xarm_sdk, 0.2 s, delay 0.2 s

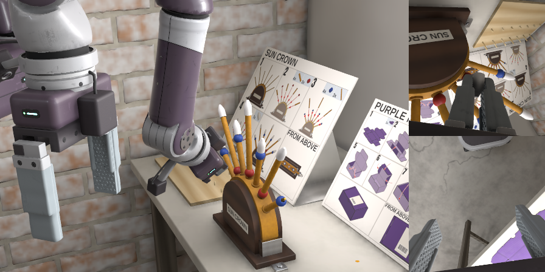R 334 -105 1074, 0 0 -100, 0 100 0, 94. L 287 375 916, 0 82 -57, -72 40 57, 13. Base. Camera 653 -517 1317, -37 86 -34, 92 38 -5
right.set_servo_cartesian([334.1, -104.9, 1073.7, -179.9, -0.1, -180.0])
right.set_gripper_position(850)
left.set_servo_cartesian([286.8, 375.1, 915.6, 134.9, 36.0, -149.5])
left.set_gripper_position(119)
base.move(0.0, 0.0, 0.0)

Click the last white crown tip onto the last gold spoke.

right.set_servo_cartesian([334.1, -105.0, 1073.7, -180.0, -0.1, -180.0])
left.set_servo_cartesian([358.7, 308.6, 922.8, 126.6, 29.5, -161.0])
left.set_gripper_position(64)
base.move(0.1, 0.0, 0.0)
